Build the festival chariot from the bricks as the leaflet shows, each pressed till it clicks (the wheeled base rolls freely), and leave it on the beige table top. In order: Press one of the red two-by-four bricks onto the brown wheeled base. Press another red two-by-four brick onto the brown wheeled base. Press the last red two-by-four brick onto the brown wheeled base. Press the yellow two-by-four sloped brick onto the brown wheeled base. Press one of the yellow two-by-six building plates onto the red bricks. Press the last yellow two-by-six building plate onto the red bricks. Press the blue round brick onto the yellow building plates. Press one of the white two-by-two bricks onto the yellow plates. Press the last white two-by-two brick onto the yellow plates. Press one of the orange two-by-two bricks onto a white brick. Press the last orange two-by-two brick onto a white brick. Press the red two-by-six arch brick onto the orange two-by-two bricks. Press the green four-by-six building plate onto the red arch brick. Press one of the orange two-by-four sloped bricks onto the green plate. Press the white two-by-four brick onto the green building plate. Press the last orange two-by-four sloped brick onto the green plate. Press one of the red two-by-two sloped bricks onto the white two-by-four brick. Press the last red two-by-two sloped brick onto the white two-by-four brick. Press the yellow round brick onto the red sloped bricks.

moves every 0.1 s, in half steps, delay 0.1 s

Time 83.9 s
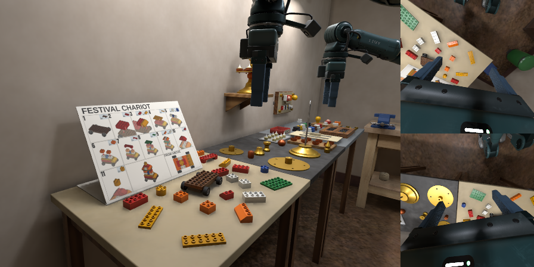C511 R605511447500600500467500406110e677475452 L530506374501600500467500405110e539468300

hold
R500496500 L500496500
R500484500e500484500 L500484500e500484500
R500468500e500466500 L500468500e500466500
R500454500e500456500 L500454500e500456500
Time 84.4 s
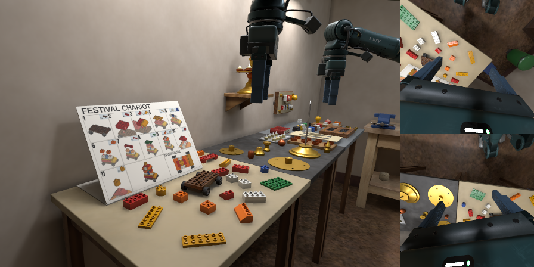C511 R605510447500600500467500406110e677474452 L530505374501600500467500405110e539467300

R500448500e498452498 L500446500e502454502
R500450500e498454498 L500448500e502454502
R500456500e500458500 L500458500e500458500
R500458500e500460500 L500460500e500458500
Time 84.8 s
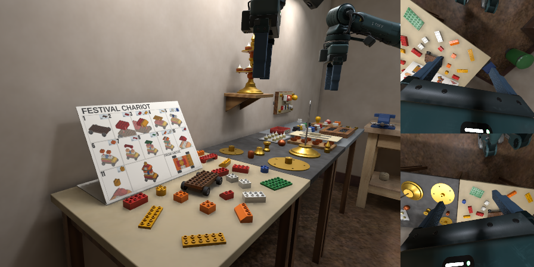C511 R605499447500600500467500406110e677463451 L530494374501600500467500405110e540457300

R500462500e500460500 L500462500e500460500
R500462500e500460500 L500460500e500460500
R500460500e500460500 L500460500e500460500
R500464500e500462500 L500464500e498462500
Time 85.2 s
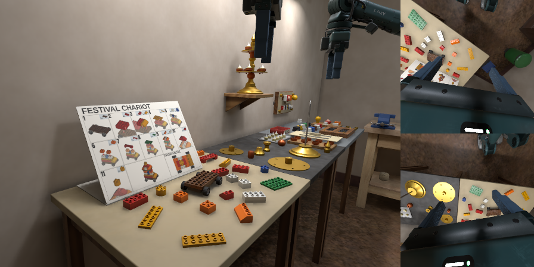C511 R605489447500600500467500406110e677455451 L530484374501600500467500405110e540448300

R500476500e502468502 L500476500e496466497
R500490500
hold
hold
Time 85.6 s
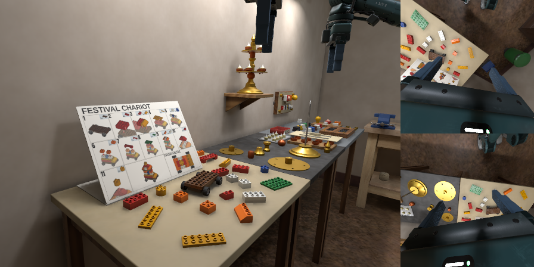C511 R605485447500600501467500406110e677448452 L530480374500600500467500405110e539441300

hold
hold
L485504476
L469512447500500500460
